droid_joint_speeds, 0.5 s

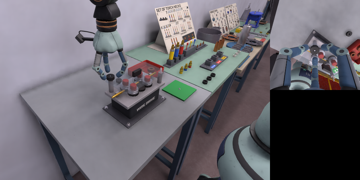R joints -20 23 96 -3 55 106, 472 170 170, 0 0 -100, 10 -100 0, 42, tips 0 -29 146, 25 14 146, -25 15 146. Torso joints 292. Base. Camera 68 484 467, 54 -60 -59, -73 -68 3

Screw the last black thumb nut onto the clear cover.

[0.25, 0.13, -0.29, 0.03, 0.15, -2.07, 0.70, 0.000, 0.000, 0.000, 0.000, 0.000, 0.000, 0.000, 0.000, 0.000, 0.000, 0.000, 0.000, 0.000]
